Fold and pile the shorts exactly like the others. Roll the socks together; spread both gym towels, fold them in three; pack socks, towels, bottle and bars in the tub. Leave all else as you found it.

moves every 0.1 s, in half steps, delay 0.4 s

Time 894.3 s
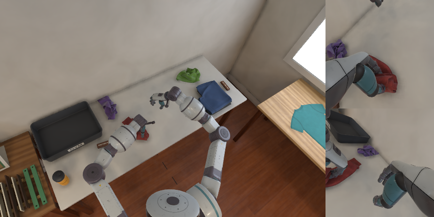C557 R519843478500600500414500552050t521523653i529594655m506593654e632826407 L491876430513592464530462413029t521467654i530418655m506417654e428815330

hold
L500500500500500500500
hold
hold
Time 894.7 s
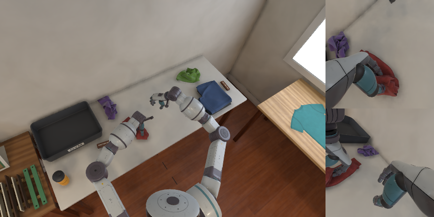C557 R519843478500600500414500552050t521523653i529594655m506593654e632826407 L489876433520590461541456420029t521467654i530418655m506417654e431815333

hold
L500498500
hold
hold
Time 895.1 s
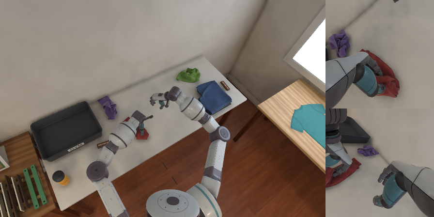C557 R519843478500600500414500552050t521523653i529594655m506593654e632826407 L489875433521590461542455421029t521467654i530418655m506417654e432815333

hold
L496498505506500502500t500503500i500497500m500497500
L495498509512500505500t500506500i500494500m500494500e491488492
L494498510513500506500t500509500i500491500m500491500
L497498510512500508500t500510500i500489500m500490500
